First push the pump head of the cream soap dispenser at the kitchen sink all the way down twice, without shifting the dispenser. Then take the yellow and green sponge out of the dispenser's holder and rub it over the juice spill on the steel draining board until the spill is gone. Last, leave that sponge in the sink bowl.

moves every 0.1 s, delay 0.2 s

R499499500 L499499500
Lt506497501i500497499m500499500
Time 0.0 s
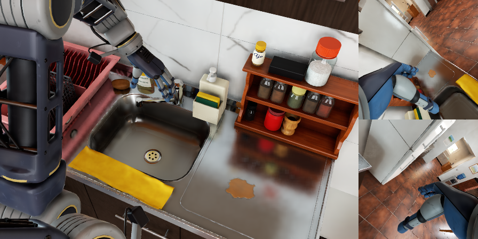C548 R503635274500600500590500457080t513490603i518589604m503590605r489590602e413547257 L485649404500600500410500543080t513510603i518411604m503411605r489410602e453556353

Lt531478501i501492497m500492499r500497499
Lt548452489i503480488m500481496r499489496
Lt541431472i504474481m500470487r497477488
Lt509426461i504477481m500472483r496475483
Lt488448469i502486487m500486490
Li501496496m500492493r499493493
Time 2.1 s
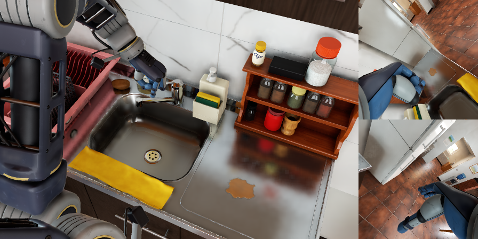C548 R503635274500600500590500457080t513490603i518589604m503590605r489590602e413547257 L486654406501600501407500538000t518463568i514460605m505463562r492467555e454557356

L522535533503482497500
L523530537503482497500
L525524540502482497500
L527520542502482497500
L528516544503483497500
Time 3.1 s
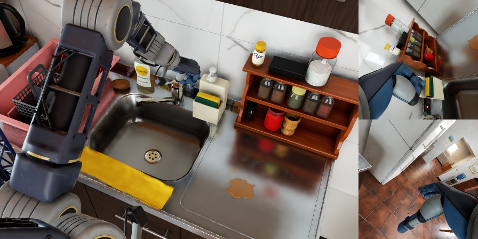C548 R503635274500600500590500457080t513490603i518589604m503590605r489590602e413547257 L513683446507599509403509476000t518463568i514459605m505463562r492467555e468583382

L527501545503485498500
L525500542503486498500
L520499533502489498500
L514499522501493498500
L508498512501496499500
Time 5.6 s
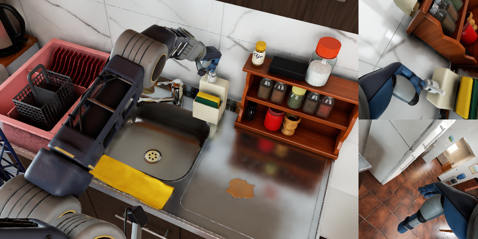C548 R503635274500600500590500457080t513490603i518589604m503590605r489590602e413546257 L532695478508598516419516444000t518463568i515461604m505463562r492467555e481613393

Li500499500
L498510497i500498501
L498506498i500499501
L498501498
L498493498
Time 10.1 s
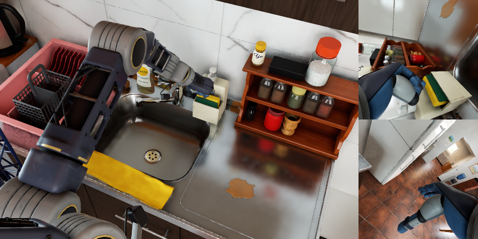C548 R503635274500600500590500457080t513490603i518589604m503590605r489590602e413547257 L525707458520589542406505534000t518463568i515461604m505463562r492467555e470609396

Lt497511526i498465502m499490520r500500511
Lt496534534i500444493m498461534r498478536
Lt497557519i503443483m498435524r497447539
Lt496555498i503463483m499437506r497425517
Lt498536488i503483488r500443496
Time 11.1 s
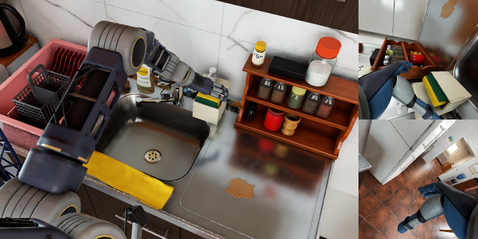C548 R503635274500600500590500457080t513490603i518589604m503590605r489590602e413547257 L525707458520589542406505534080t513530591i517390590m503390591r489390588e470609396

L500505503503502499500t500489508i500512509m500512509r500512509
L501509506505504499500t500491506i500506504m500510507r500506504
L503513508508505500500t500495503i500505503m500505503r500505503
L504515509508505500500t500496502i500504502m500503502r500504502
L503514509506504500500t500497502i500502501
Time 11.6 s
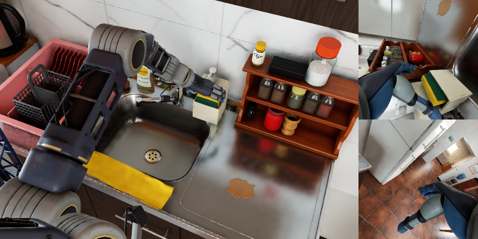C548 R503635274500600500590500457080t513490603i518589604m503590605r489590602e413547257 L526709460522586546407504537080t513520598i517402599m504402601r489401597e470612397

L502512507t500495501i500508503m500505502
L502509505t500502499i500501501m500501500
L501504503t500498500i500502501m500501500
Lt500488503i500506502m500503500
Lt500500501i500498500m500499500
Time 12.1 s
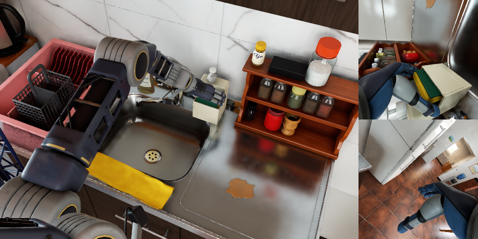C548 R503635274500600500590500457080t513490603i518589604m503590605r489590602e413547257 L528717464524582551410500543080t513515601i517409602m504407603r490405599e471622399

hold
Lt501496501i500508502m500507502r499495499
Lt502487503i501508503m500515502
Lt502486502i501507502m500515501r499495499
Lt502489501i500505501m500511501
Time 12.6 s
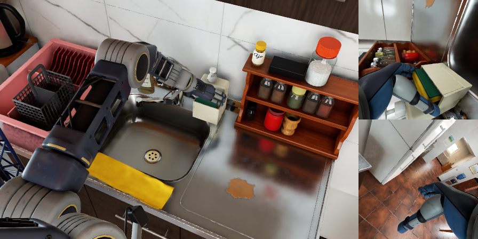C548 R503635274500600500590500457080t513490603i518589604m503590605r489590602e413547257 L528717464524582551410500543080t513513602i517409603m504408604r489404599e471622399

Li500503500
Li500504500
Li500505501
Li500506501
Li500505500
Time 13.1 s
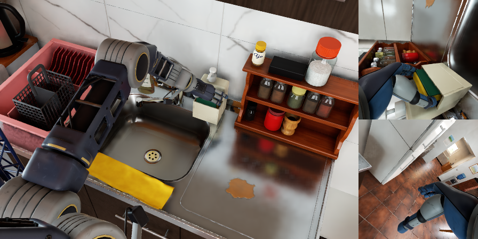C548 R503635274500600500590500457080t513490603i518589604m503590605r489590602e413547257 L528717464524582551410500543067t515500604i518418605m504423606r488399598e471622399

hold
Li500504500
Li500505500
hold
L499498500
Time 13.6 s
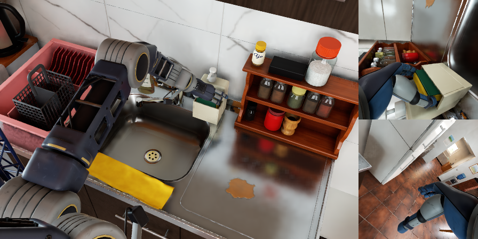C548 R503635274500600500590500457080t513490603i518589604m503590605r489590602e413547257 L528717464524582551410500543064t515500604i518421605m504424606r488399598e471622399

L499493500
L499486500
L498477499
L498471497
L496468494
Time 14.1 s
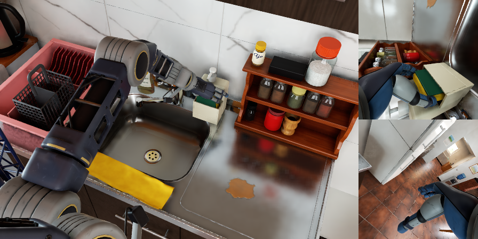C548 R503635274500600500590500457080t513490603i518589604m503590605r489590602e413547257 L528714465524582552410500543063t516500604i518423605m504425606r488399598e471620399

L495470491
L495477492
L496485493
L497492496
hold
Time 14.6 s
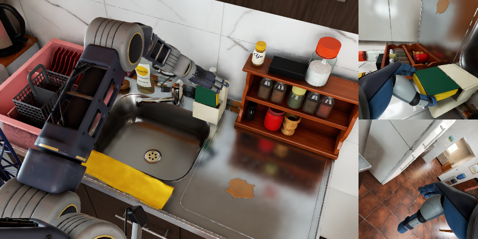C548 R503635274500600500590500457080t513490603i518589604m503590605r489590602e413547257 L527699461524582552409500542063t516500604i518423605m504425606r488399598e469606395

hold
hold
hold
hold
hold
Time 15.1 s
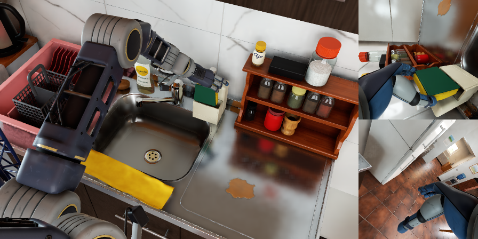C548 R503635274500600500590500457080t513490603i518589604m503590605r489590602e413547257 L526698460524582552409500543063t516500604i518423605m504425606r488399598e469603394

L499499499
hold
hold
L499499494499500500500
L498498487497500501500
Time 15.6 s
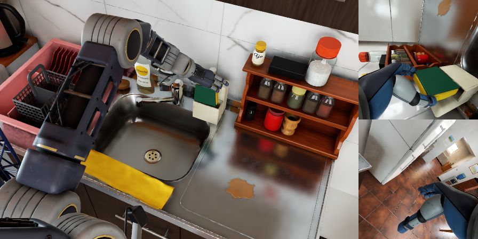C548 R503635274500600500590500457080t513490603i518589604m503590605r489590602e413547257 L526698460524582551410500543063t516500604i518423605m504425606r488399598e469603394

L497498476493500503500
L498499465490500505500
L502503457488500506500
L507507454487500506500
L512512455487500506500
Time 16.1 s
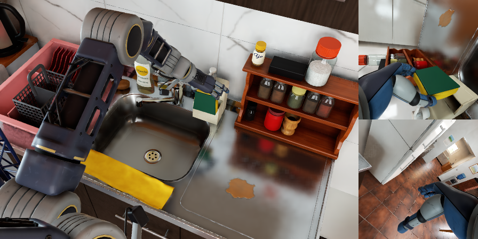C548 R503635274500600500590500457080t513490603i518589604m503590605r489590602e413547257 L526698450521588543409500542063t516500604i518423605m504425606r488399598e470598391

L516516457487500506500
L518518457486500506500
L518518457486500506500e528509489
L518518458487500506500e527510489
L519518458488501506500
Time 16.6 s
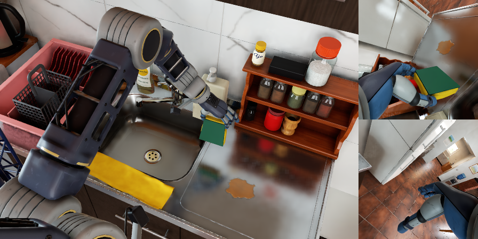C548 R503635274500600500590500457080t513490603i518589604m503590605r489590602e413547257 L533706424510598520409500542063t516500604i518423605m504425606r488399598e480596385

L518519459487500506500
L518518459487500506500
L518519459488500506500
L518521462488500505500
L516524474491500503500
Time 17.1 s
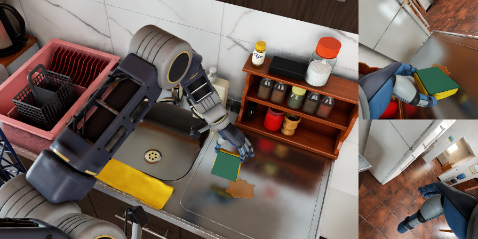C548 R503635274500600500590500457080t513490603i518589604m503590605r489590602e413546257 L543717400498600495410500543063t516500604i518423605m504425606r488399598e494603380

L513528487495500502500
L509527497497500501500
L507524503
L504519505
L503514504
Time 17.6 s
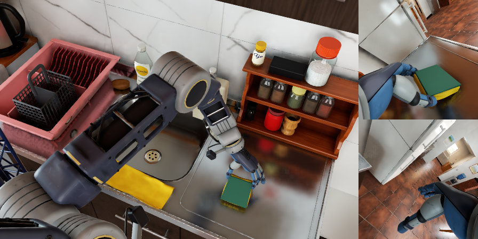C548 R503635274500600500590500457080t513490603i518589604m503590605r489590602e413546257 L551731388491598481410500543063t516500604i518423605m504425606r488399598e503618378

hold
L499501501
hold
hold
hold
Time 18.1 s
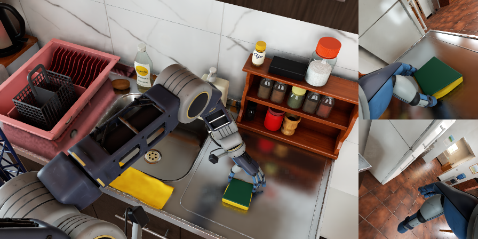C548 R503635274500600500590500457080t513490603i518589604m503590605r489590602e413546257 L553737390491598481410500543063t516500604i518423605m504424606r488399598e504626379

hold
L507499499
L516499500
L521499507
L521498517
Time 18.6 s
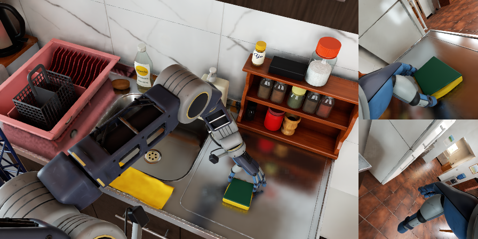C548 R503635274500600500590500457080t513490603i518589604m503590605r489590602e413546257 L555737390491598481409500542063t516500604i518423605m504425606r488399598e504626379

L515499525
L505499529
L493499527
L483499521
L476499509e493490507
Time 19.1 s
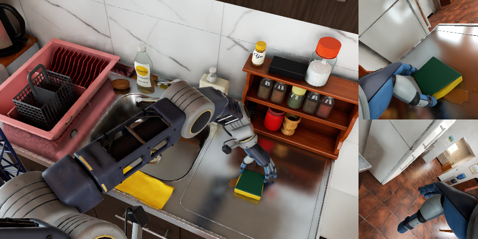C548 R503635274500600500590500457080t513490603i518589604m503590605r489590602e413546257 L564737400491598481410500543063t516500604i518423605m504425606r488399598e505638378

L473499497
L476499484
L481499474
L492498470
L504498472
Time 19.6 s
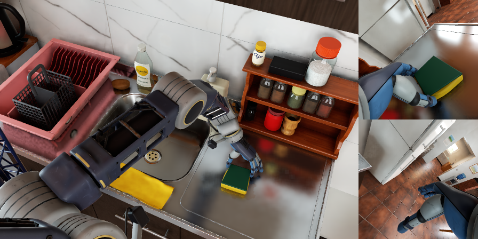C548 R503635274500600500590500457080t513490603i518589604m503590605r489590602e413546257 L552738402492598481409500542063t516500604i518423605m504425606r488399598e502632382

L515499479
L523499490
L525499504
L523499516
L515499525
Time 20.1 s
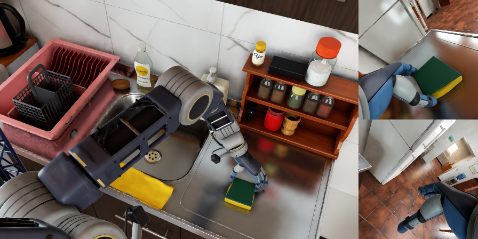C548 R503635274500600500590500457080t513490603i518589604m503590605r489590602e413546257 L556737390491598481409500542063t516500604i518423605m504425606r488399598e505627378

L505499530
L493499527
L483499521
L476499509
L473498497
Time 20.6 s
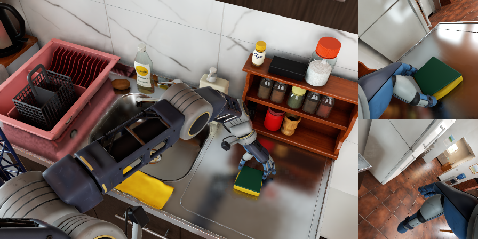C548 R503635274500600500590500457080t513490603i518589604m503590605r489590602e413546257 L562737403491598481410500543063t516500604i518423605m504425606r488399598e504640379

L476498483e498472500
L481499474
L493499470
L504499472
L515499480
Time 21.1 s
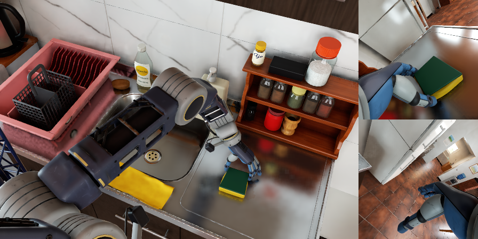C548 R503635274500600500590500457080t513490603i518589604m503590605r489590602e413546257 L551737399492598481409501542063t516500604i518423605m504425606r488399598e502629381

L522498490
L525499503
L522498516
L508493525
L493487530
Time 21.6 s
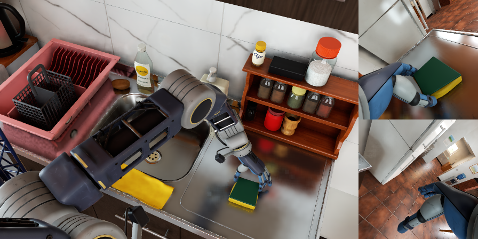C548 R503635274500600500590500457080t513490603i518589604m503590605r489590602e413546257 L559737391491598481410500543063t516500604i518423605m504425606r488399598e506629377

L482483534
L475481535
L467481530
L461481524e483480512
L457482520
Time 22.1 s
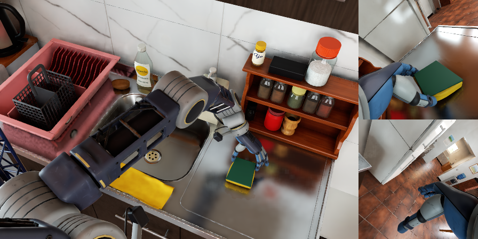C548 R503635274500600500590500457080t513490603i518589604m503590605r489590602e413546257 L556731408491598481410500543063t516500604i518423605m504425606r488399598e501632382

L458482518
L461483517
L467486514
L476490510
L485493506
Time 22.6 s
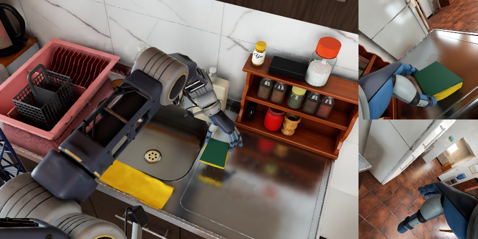C548 R503635274500600500590500457080t513490603i518589604m503590605r489590602e413547257 L534721419492598481409501542063t516500604i518423605m504425606r488399598e491621389

L493496503
hold
hold
hold
L496499501501498500500
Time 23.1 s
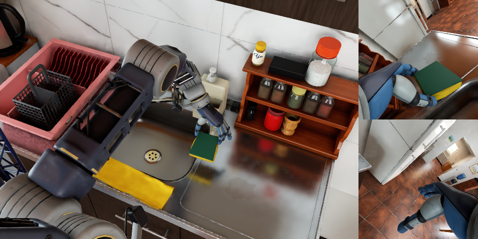C548 R503635274500600500590500457080t513490603i518589604m503590605r489590602e413547257 L527719422491598481409500542063t516500604i518423605m504425606r488399598e487618390

L492500504501495500500
L486500507502490500500
L481500511503486500500
L478500513503484500500
L476501514504482500500e488488503
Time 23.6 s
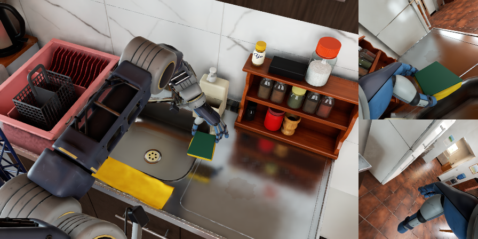C548 R503635274500600500590500457080t513490603i518589604m503590605r489590602e413547257 L524719424493598482406499535063t516500604i518423605m504425606r488399598e485616391

L475501514504482501500e487487502
L475501514504482501500e484489504
L475501514504482500500e484490504
L475501514504482500500
L475504514504481500500
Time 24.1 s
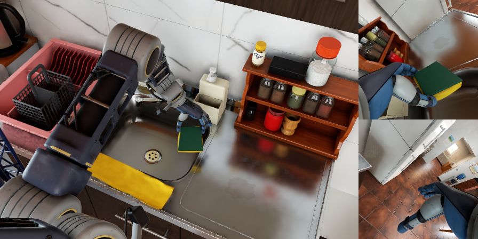C548 R503635274500600500590500457080t513490603i518589604m503590605r489590602e413547257 L512720432497599487400497502063t516500604i518423605m504425606r488399598e477609393

L477510513504481500500
L480522512504482501500
L484534509504483501500
L489544505503486500500
L494551503503488500500
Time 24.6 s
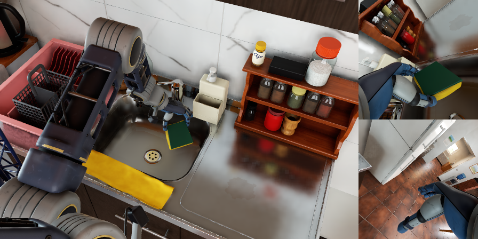C548 R503635274500600500590500457080t513490603i518589604m503590605r489590602e413547257 L499726440500600494406498466063t516500604i518423605m504425606r488399598e468609397

L498554501502490500500
L499552500502492500500
L498547501502494500500
L497541503502496500500
L496533505e506536496
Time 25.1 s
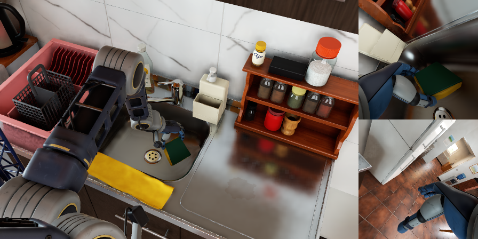C548 R503635274500600500590500457080t513490603i518589604m503590605r489590602e413547257 L496754442500600498416499446063t516500604i518423605m504425606r488399598e468632401

L496526505e503530496
L497519504
L496514504500499500500
L497507502
hold
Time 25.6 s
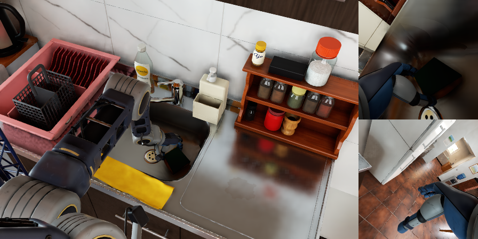C548 R503635274500600500590500457080t513490603i518589604m503590605r489590602e413547257 L495771444500600500417500444063t516500604i518423605m504425606r488399598e470650400

hold
Lt496510499i500488499m500486499r501513504
Lt496522493i500475493m500474494r501503499
Lt496522491i500475490m500473491r501500498
Lt499511494i500489494m500489495
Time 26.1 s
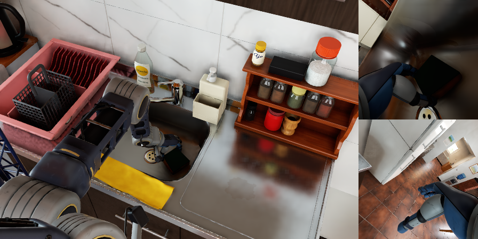C548 R503635274500600500590500457080t513490603i518589604m503590605r489590602e413547257 L494773445500600500418500443069t515503604i518420605m504421606r489402599e469653400

Lt501501499i500501499m500500499
Lt503497502i500504502m500504502
Li500503502
Lm500502501
Lt499499500m500501500
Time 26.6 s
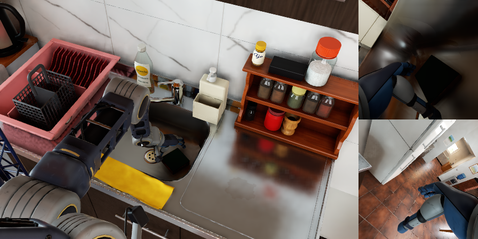C548 R503635274500600500590500457080t513490603i518589604m503590605r489590602e413547257 L494773445500600500418500443080t513520598i518401599m504401600r490402597e469653400

hold
L499496500
L499491500
L500481500
L500469499
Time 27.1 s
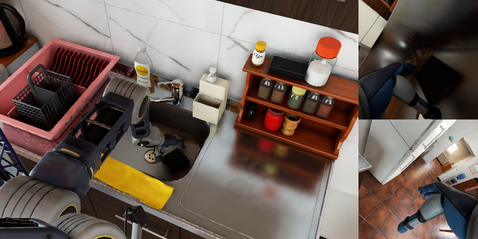C548 R503635274500600500590500457080t513490603i518589604m503590605r489590602e413547257 L494773445500600500418500443080t513518599i518403600m504402601r490402597e469652400

L499459500
L499453500e500455501
L499450500e497452499
L499449499e497452496
L499449497
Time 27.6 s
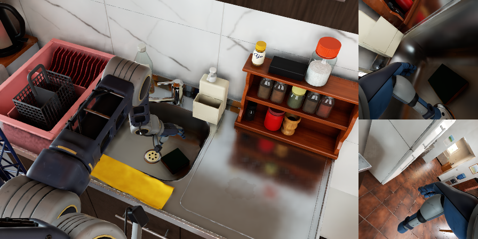C548 R503635274500600500590500457080t513490603i518589604m503590605r489590602e413547257 L495755445500600500418500443080t513518599i518403600m504402601r490402597e471634400

L498450493
L496452487
L495454480e496454484
L494459477e494457483
L494465476
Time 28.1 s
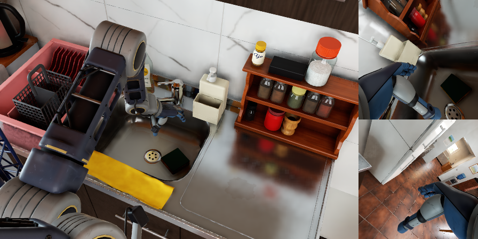C548 R503635274500600500590500457080t513490603i518589604m503590605r489590602e413547257 L494728442500600500418500443080t513518599i518403600m504402601r490402597e470607395

L495473479
L496483485
L498491492
L499496497
hold
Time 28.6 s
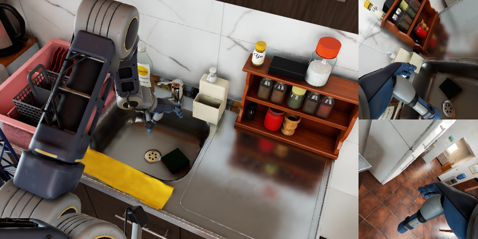C548 R503635274500600500590500457080t513490603i518589604m503590605r489590602e413547257 L491711430500600500418500443080t513518599i518403600m504402601r490402597e469590387

hold
hold
hold
hold
hold
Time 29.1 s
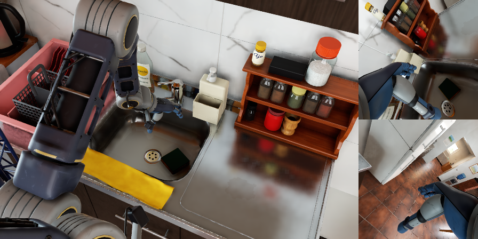C548 R503635274500600500590500457080t513490603i518589604m503590605r489590602e413547257 L491710430500600500418500443080t513518599i518403600m504402601r490402597e469589386

hold
hold
hold
hold
hold
